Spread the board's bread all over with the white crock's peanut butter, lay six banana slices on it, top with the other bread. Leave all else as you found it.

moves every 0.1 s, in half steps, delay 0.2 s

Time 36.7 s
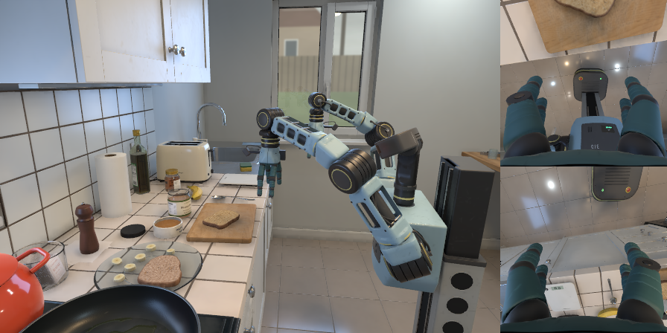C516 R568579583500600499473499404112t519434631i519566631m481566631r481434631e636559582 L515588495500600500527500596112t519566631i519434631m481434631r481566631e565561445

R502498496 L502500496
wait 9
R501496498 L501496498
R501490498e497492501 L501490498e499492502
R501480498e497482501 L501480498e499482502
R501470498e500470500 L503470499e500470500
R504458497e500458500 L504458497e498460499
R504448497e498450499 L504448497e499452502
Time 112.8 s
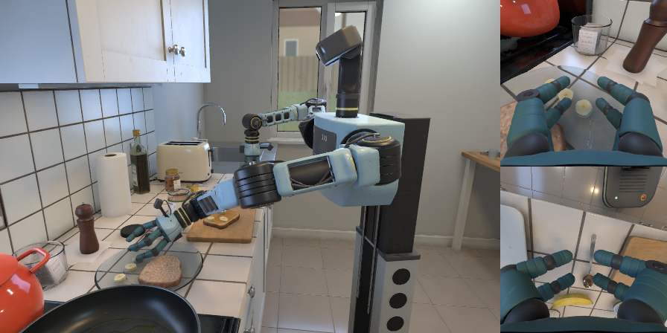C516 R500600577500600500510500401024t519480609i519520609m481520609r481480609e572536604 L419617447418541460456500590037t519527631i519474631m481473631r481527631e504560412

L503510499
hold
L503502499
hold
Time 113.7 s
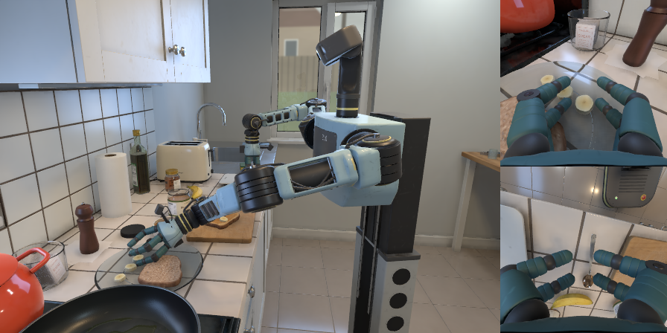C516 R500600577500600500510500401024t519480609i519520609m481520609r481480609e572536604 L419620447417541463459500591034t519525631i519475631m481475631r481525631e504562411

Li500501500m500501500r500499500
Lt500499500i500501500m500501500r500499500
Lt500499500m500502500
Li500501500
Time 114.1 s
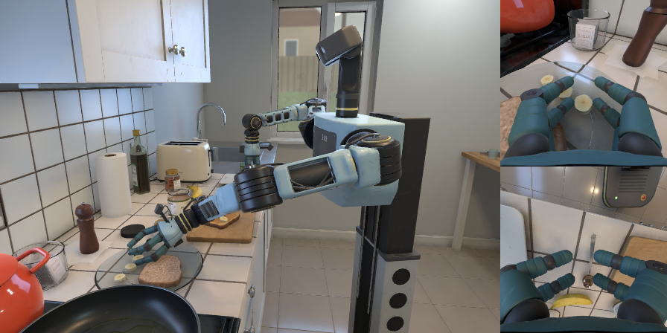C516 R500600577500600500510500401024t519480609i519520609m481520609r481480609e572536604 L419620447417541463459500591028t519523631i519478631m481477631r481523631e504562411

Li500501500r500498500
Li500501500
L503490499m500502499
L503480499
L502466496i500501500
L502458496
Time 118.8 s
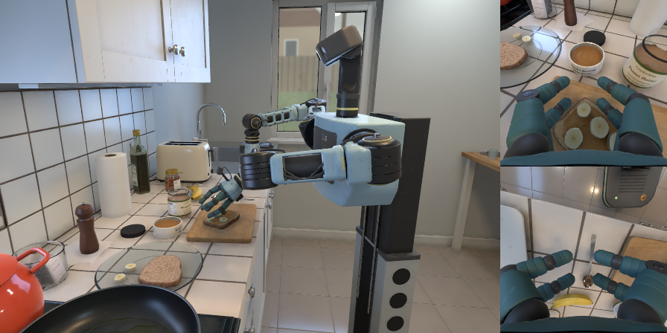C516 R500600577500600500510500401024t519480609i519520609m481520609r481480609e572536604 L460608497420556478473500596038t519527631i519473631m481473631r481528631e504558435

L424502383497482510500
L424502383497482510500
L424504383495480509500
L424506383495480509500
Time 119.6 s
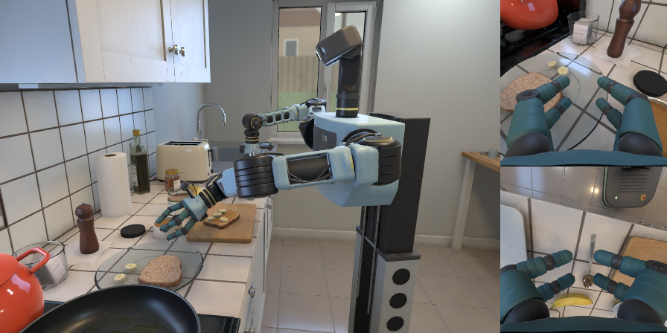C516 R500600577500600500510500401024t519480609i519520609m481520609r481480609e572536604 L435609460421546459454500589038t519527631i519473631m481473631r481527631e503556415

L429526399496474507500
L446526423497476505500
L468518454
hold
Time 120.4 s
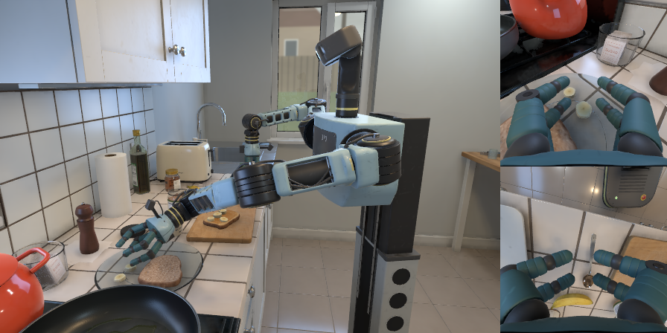C516 R500600577500600500510500401024t519480609i519520609m481520609r481480609e572536604 L418614436429541443437500578038t519527631i519473631m481473631r481527631e504561415

L501530498500516500500
L502538496500518500500
L502534496
L504522497
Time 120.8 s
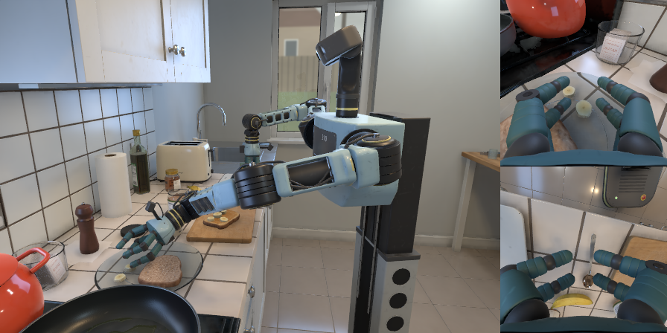C516 R500600577500600500510500401024t519480609i519520609m481520609r481480609e572536604 L418616436427541445440500580038t519527631i519473631m481473631r481527631e504562414

hold
hold
L503504499
hold
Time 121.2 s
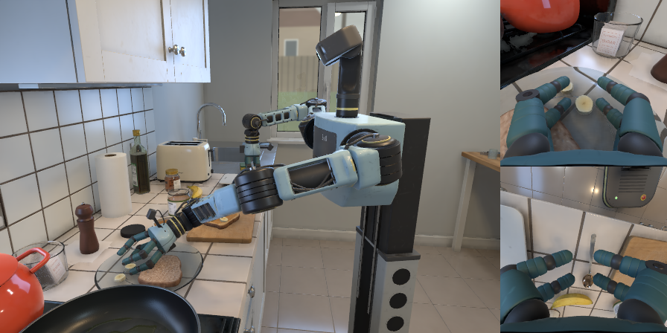C516 R500600577500600500510500401024t519480609i519520609m481520609r481480609e572536604 L418620436424540449444500583038t519527631i519473631m481473631r481527631e504563412

hold
L503500499t500496500i500505500m500505500r500495500
L503498499
Lt500496500
Lt500500501i500501500m500501500r500499500
Lt500499500i500501500m500502500r500499500
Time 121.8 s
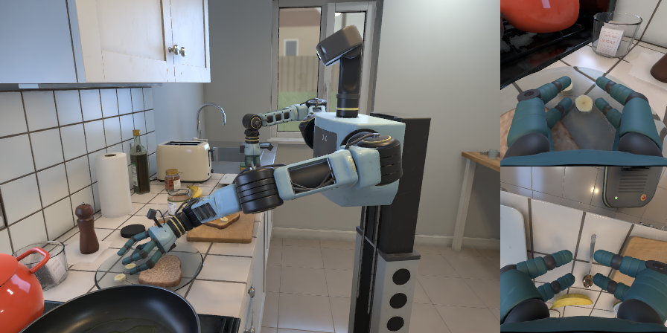C516 R500600577500600500510500401024t519480609i519520609m481520609r481480609e572536604 L418620436424540449444500583032t519524631i519476631m481475631r481525631e504563412

Li500501500r500499500
Li500502500
Lm500502500r500499500
Lr500499500
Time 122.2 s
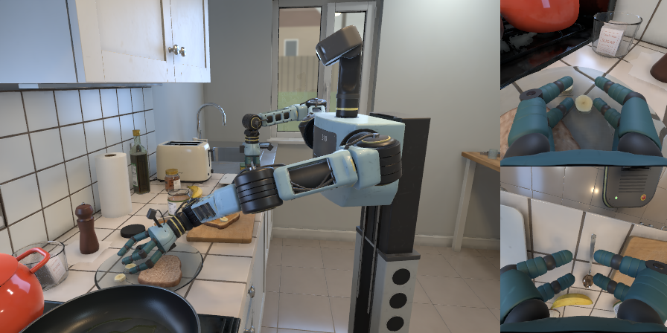C516 R500600577500600500510500401024t519480609i519520609m481520609r481480609e572536604 L418620436424541449444500583029t519523631i519478631m481477631r481523631e504563412

L501496498t500498500m500502500r500498500
L501490498t500499500i500501500
L501480498m500502499
L504468497i500501500m500503499
L504458497i500501500
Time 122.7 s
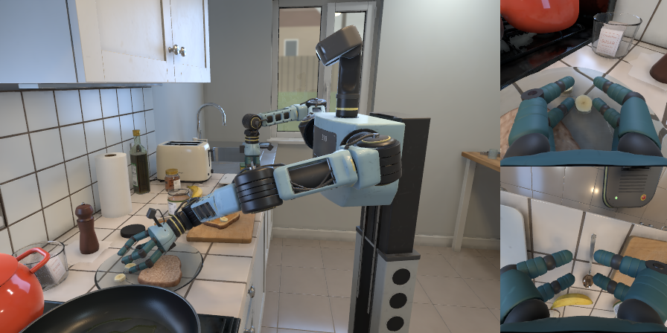C516 R500600577500600500510500401024t519480609i519520609m481520609r481480609e572536604 L418619436424541449444500583025t519521631i519480631m481478631r481522631e504563412

L504464497
hold
Li500501500m500501500
hold
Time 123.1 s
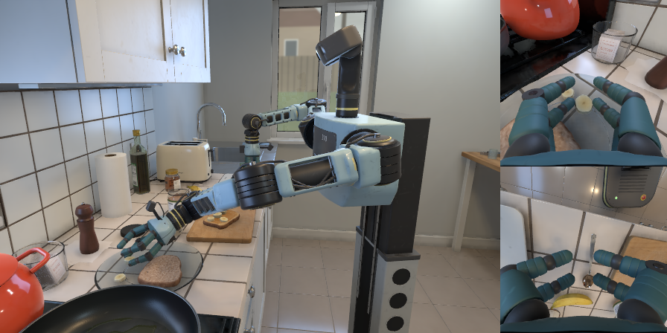C516 R500600577500600500510500401024t519480609i519520609m481520609r481480609e572536604 L418614436424541449444500583025t519521631i519480631m481479631r481522631e504560410

hold
L527492526500508500500t500499500i500498500m500501500
L552486555500516500500r500498500
L574484582500522500500
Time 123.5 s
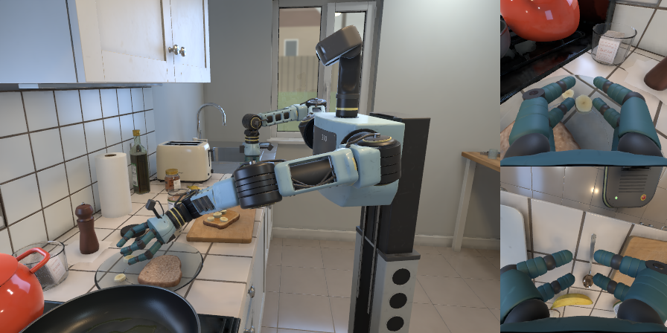C516 R500600577500600500510500401024t519480609i519520609m481520609r481480609e572536604 L418613436424541449444500583024t519521631i519481631m481478631r481522631e504559410

L585486595500526500500m500502500r500498500e496484507
L590488600500530500500e495486513
L591490601500532500500r500497499e495488518
L593492602500532500500
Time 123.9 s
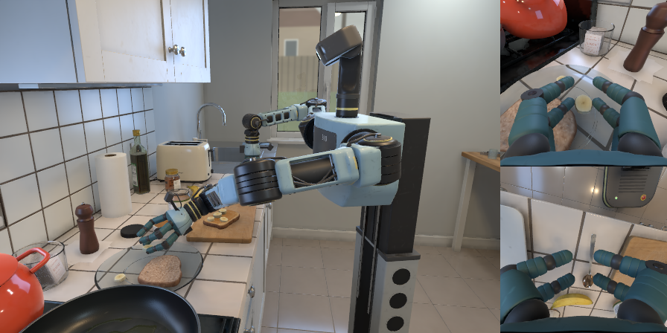C516 R500600577500600500510500401024t519480609i519520609m481520609r481480609e572536604 L429611449419541459455500589025t519520631i519479631m481478631r481522631e504557409

L593490602500534500500
L593490602500536500500m500503499
L592492604500538500500
L593494602500540500500
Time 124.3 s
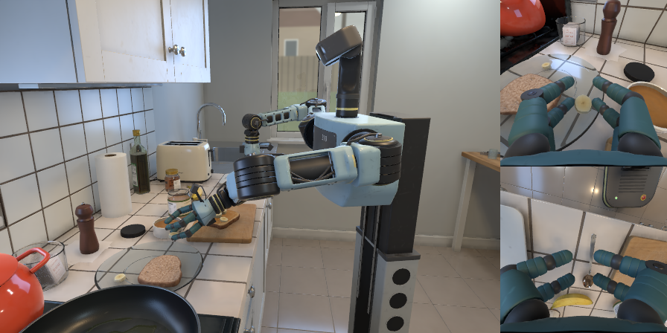C516 R500600577500600500510500401024t519480609i519520609m481520609r481480609e572536604 L443610466412541474472500596025t519520631i519479631m481478632r481521631e503555411

L592494604500542500500m500503499
L591494601500544500500
L590494600500546500500m500503499
L590496600500548500500
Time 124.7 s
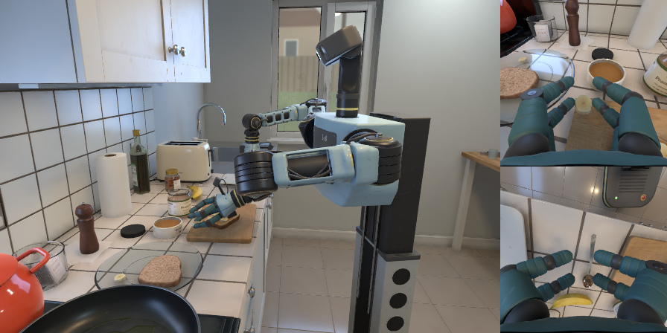C516 R500600577500600500510500401024t519480609i519520609m481520609r481480609e572536604 L457609483409541494493500600025t519520631i519479631m481479631r481521631e503555416

L590496600500552500500m500503499
L589496597500558500500r500497499
L584498593500562500500
L570504576501564498500
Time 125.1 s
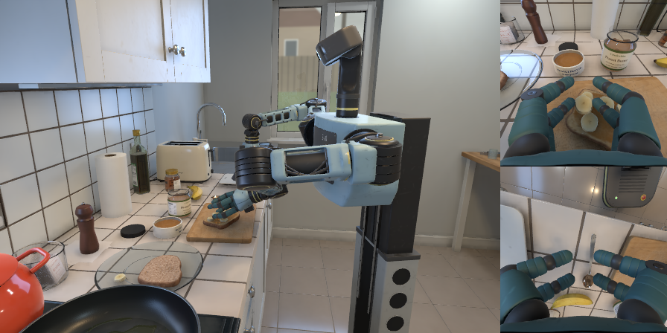C516 R500600577500600500510500401024t519480609i519520609m481520609r481480609e572536604 L471608500410541518520500598025t519520631i519479631m481479631r481521631e502554423

L554510556501560498500
L533522531500544500500
L518530514500526500500r500496499
L507526504r500496500
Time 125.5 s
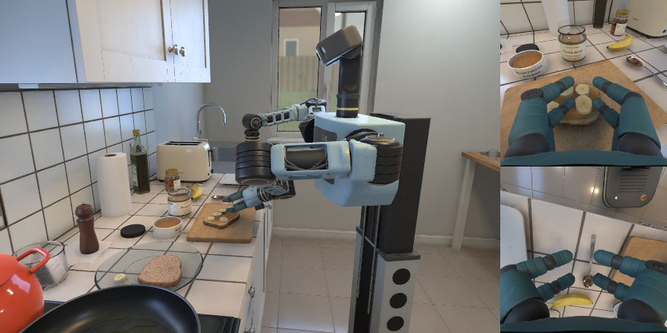C516 R500600577500600500510500401024t519480609i519520609m481520609r481480609e572536604 L482609513421541547551500586025t519520631i519479631m481479631r481521631e502551424

Lm500503500
hold
hold
Lm500504499
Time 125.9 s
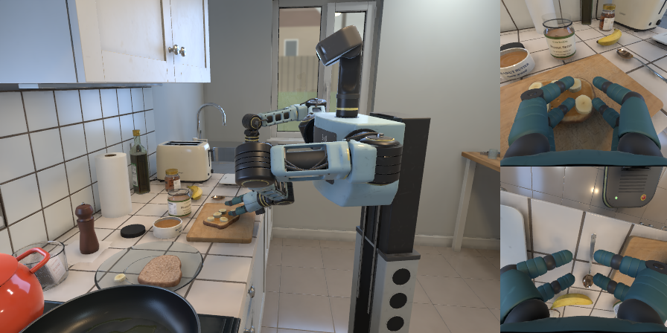C516 R500600577500600500510500401024t519480609i519520609m481520609r481480609e572536604 L484613515425541552558500582025t519520631i519479631m481479631r481521632e502552424

hold
hold
Lt500506500i500495500m500499499r500502499
Lm500497499r500503498
Lm500497499r500503498
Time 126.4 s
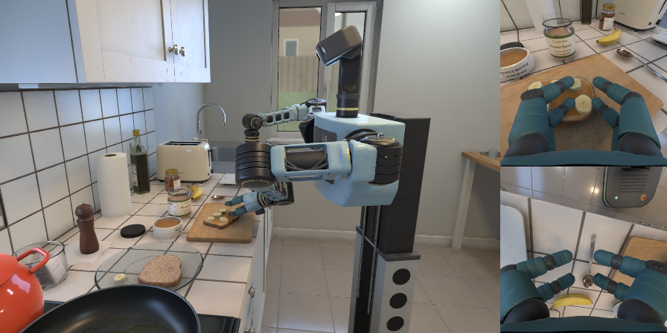C516 R500600577500600500510500401024t519480609i519520609m481520609r481480609e572536604 L484613514425541552558500582025t519520631i519479631m481479631r481521632e502552424

Lm500497499r500503499
L501496498m500497500r500503500
L500482496502498501500m500498501r500502501
L497466489502494501500
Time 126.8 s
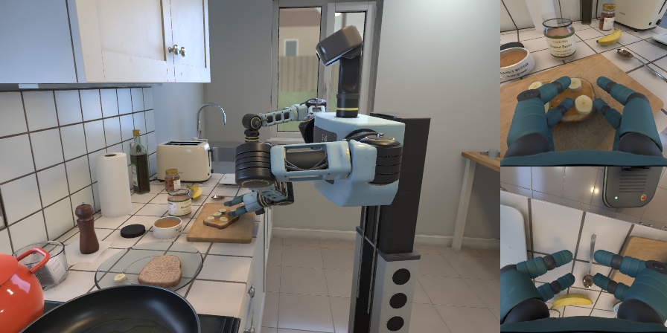C516 R500600577500600500510500401024t519480609i519520609m481520609r481480609e572536604 L484613514425541552558500582035t519526631i519474631m481476630r481524630e502552424

L477464463500484500500
L453472434500474500500
L432484407500468500500
L423494393502468501500
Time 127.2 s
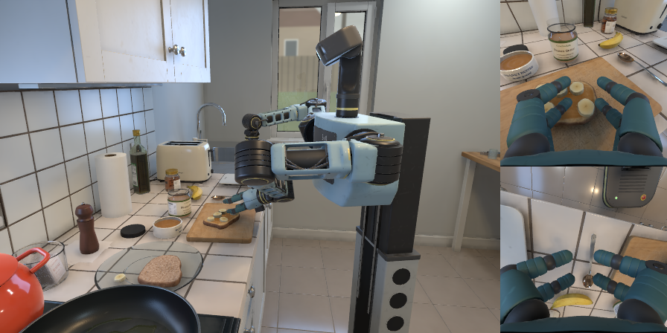C516 R500600577500600500510500401024t519480609i519520609m481520609r481480609e572536604 L482609513424541550555500583036t519526631i519474631m481474631r481526631e502550422

L420498387501470503500e507492427
L418500386501470503500e510492426
L418500386501470503500e514498428
L418502386501472503500e515494438
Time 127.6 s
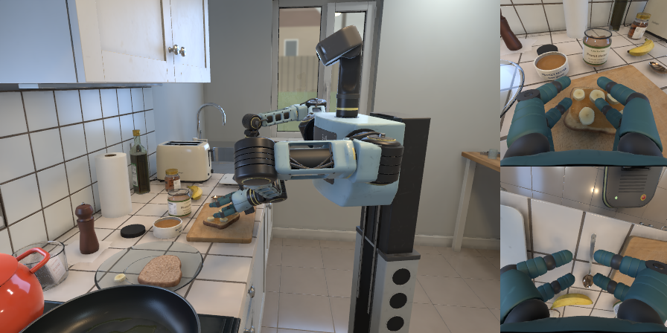C516 R500600577500600500510500401024t519480609i519520609m481520609r481480609e572536604 L470608497416540537540500591036t519526631i519474631m481474631r481526631e503547412

L416504385501472503500e517494439
L416504385499472502500
L417506388499472502500
L418506386499472502500
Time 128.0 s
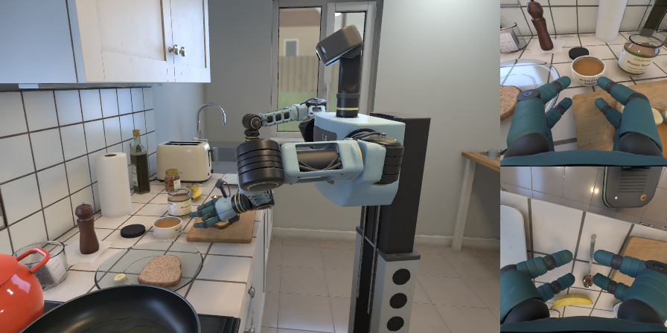C516 R500600577500600500510500401024t519480609i519520609m481520609r481480609e572535604 L457608479411539524526500597036t519526631i519474631m481474631r481526631e505546401

L418508386500474504500
L418508386500472504500
L418510386500472504500
L418510386500472504500
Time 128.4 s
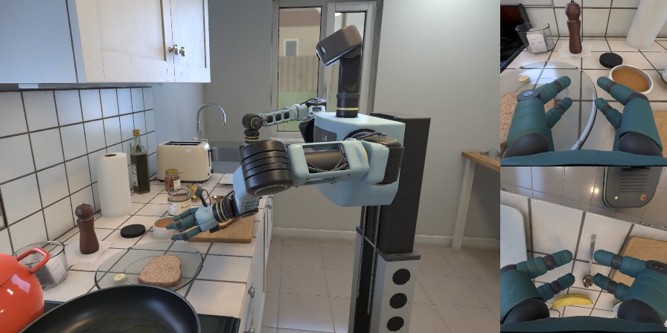C516 R500600577500600500510500401024t519480609i519520609m481520609r481480609e572535604 L443609461408538510511500599036t519526631i519474631m481474631r481526631e508546393

L418512386500472504500
L419514389500470504500
L422516395499466506500
L432518407499466506500
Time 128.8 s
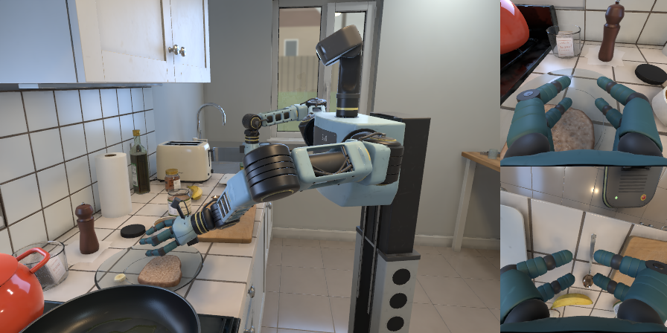C516 R500600577500600500510500401024t519480609i519520609m481520609r481480609e572535604 L429611442407536496496500600036t519526631i519474631m481474631r481526631e510547389

L453514434499474506500
hold
hold
hold
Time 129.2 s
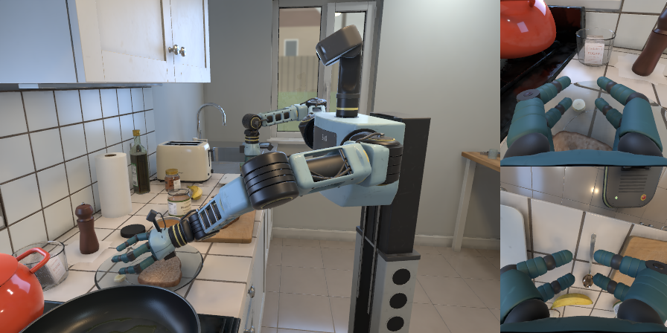C516 R500600577500600500510500401024t519480609i519520609m481520609r481480609e572535604 L417614427408533480479500598036t519526631i519474631m481474631r481526631e509551391

hold
hold
L501514498
L499530497
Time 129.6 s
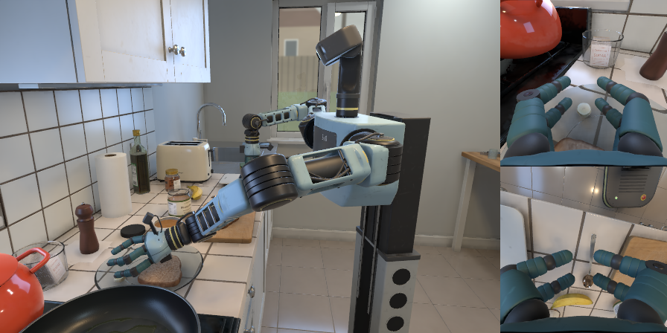C516 R500600577500600500510500401024t519480609i519520609m481520609r481480609e572535604 L416614425408532477476500597036t519526631i519474631m481474631r481526631e509552391

L501536498
L501532498
L503522499
hold
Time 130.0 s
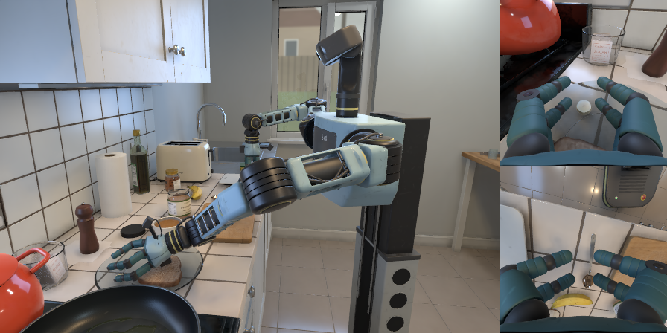C516 R500600577500600500510500401024t519480609i519520609m481520609r481480609e572535604 L416618425408532477476500597036t519526631i519474631m481474631r481526631e508554393

hold
hold
hold
L503500499t500496500i500504500m500505500r500495500
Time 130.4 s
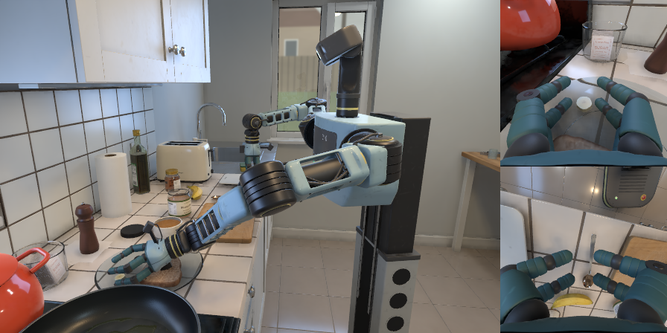C516 R501600577500600500510500401024t519480609i519520609m481520609r481480609e572535604 L416620425408532477476500597036t519526631i519474631m481474631r481526631e508556393

L501498498
Lt500496500i500504500m500506499
Lt500496500i500504500m500505499r500495500
L503498499t500501500i500501500m500502500r500499500
Lt500500501i500501500m500502500r500498500
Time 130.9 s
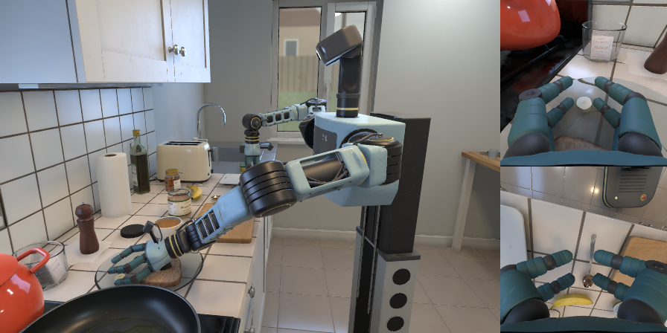C516 R500600577500600500510500401024t519480609i519520609m481520609r481480609e572536604 L416620425408532477476500597029t519522631i519478631m481478631r481522631e508556393

Lt500500501i500501500m500502500
Lt500499500
Lt500498500r500498500
L503496499i500501500m500502500
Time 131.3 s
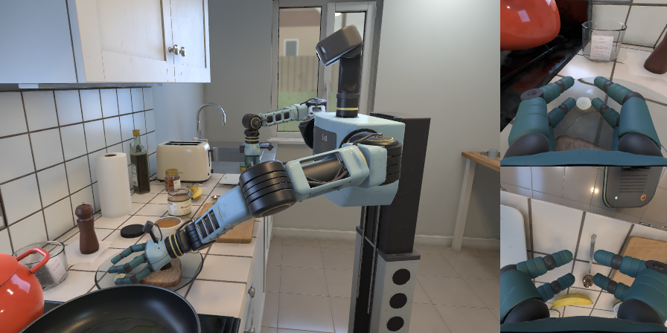C516 R500600577500600500510500401024t519480609i519520609m481520609r481480609e572535604 L416620425408533477476500597026t519522631i519479631m481480631r481521631e508556393

L503490499t500499500i500501500
L501480498t500499500i500502500m500503500r500497500
L502468496r500497499
L502458496t500499500i500501501m500501500r500498500
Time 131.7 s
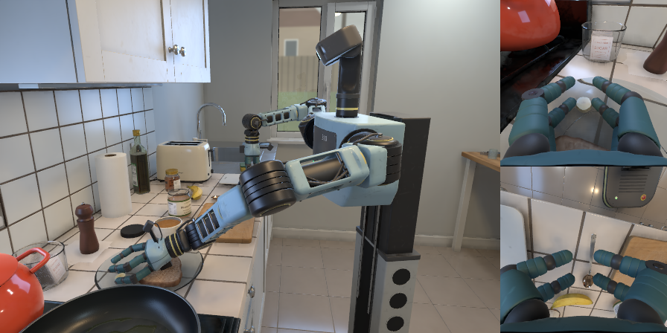C516 R500600577500600500510500401024t519480609i519520609m481520609r481480609e572535604 L416620425408533477476500597023t519520631i519481631m481481631r481520631e508555393

L504466497t500499500
L503478499
Lm500501499r500498499
hold
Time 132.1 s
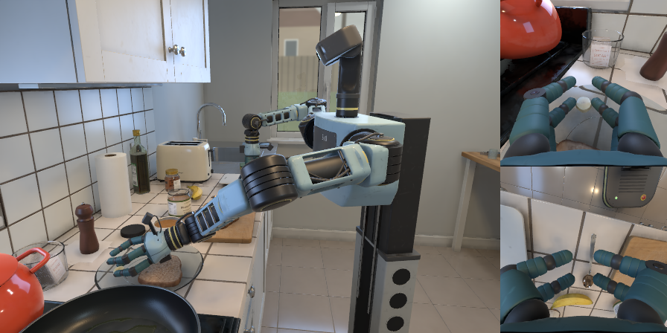C516 R500600577500600500510500401024t519480609i519520609m481520609r481480609e572535604 L416614425408533477476500597021t519519631i519482631m481481632r481520632e509552391

hold
Lr500498499
L515496515502500496500
L537490545504500488500r500498500
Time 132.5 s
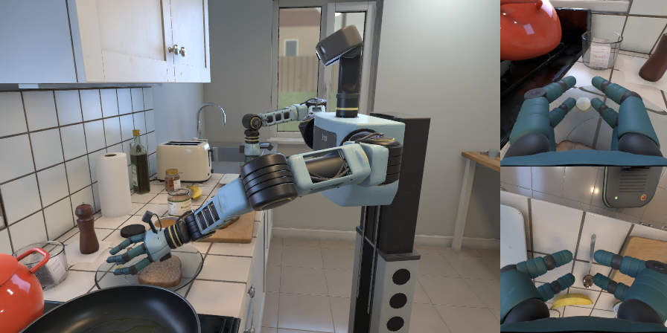C516 R500600577500600500510500401024t519480609i519520609m481520609r481480609e572535604 L416614425408533477476500597021t519519631i519482632m481480631r481519631e509552391

L561484578506500480500m500502500r500498500
L578482600505500478500
L586484611505500478500m500503500
L588486615505500478500m500503499r500497499
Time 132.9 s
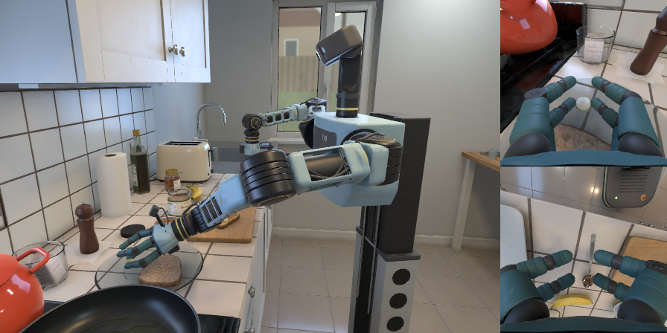C516 R500600577500600500510500401024t519480609i519520609m481520609r481480609e572535604 L421612433410539478476500597021t519519631i519482632m481480631r481519631e508550392

L590488616505500478500
L590490616505502478500m500503499
L590490616504502480500
L590490616506502480500m500503499
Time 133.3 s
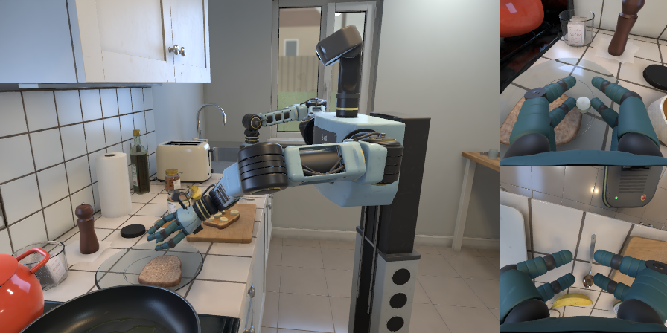C516 R500600577500600500510500401024t519480609i519520609m481520609r481480609e572535604 L435610451416550479476500597021t519519631i519482632m481481631r481519631e506547398

L592492617506502480500
L590492616505502478500
L590492616505502478500
L590492616505502478500m500503499
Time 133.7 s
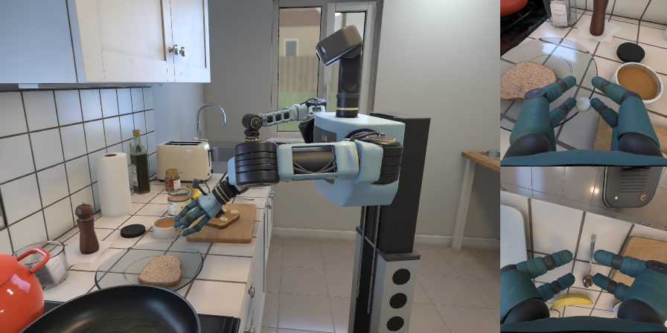C516 R500600577500600500510500401024t519480609i519520609m481520609r481480609e572535604 L449609470422559482477500597021t519519631i519482632m481481631r481519631e503547409

L590492616505502478500
L588494615506502476500m500504499
L587496610507502474500
L580502601508504472500
